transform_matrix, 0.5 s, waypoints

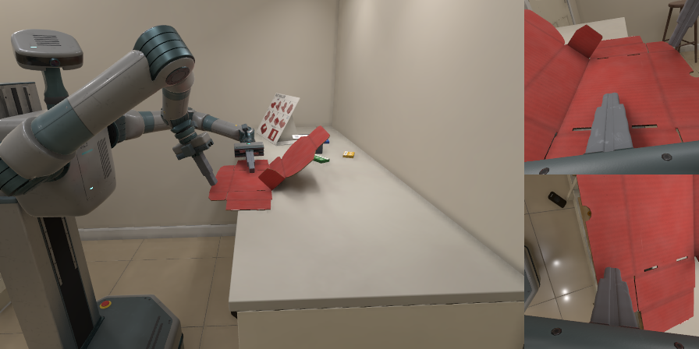R 466 84 894, 40 2 -91, 87 -32 38, 0. L 601 254 878, 9 -94 -33, -100 -9 -1, 0. Base. Camera 623 -914 1274, 2 94 -34, 100 -2 -2
right matrix: 0.284 0.869 0.404 0.466 0.947 -0.320 0.022 0.084 0.148 0.377 -0.914 0.894; gripper: 0.000
left matrix: 0.021 -0.996 0.090 0.601 -0.331 -0.091 -0.939 0.254 0.943 -0.010 -0.331 0.878; gripper: 0.000
base: 0.000 0.000 0.000

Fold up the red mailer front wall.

right matrix: 0.316 0.817 0.482 0.439 0.944 -0.323 -0.071 0.125 0.098 0.477 -0.873 0.848
left matrix: 0.034 -0.996 0.082 0.599 -0.373 -0.089 -0.924 0.254 0.927 0.000 -0.375 0.860
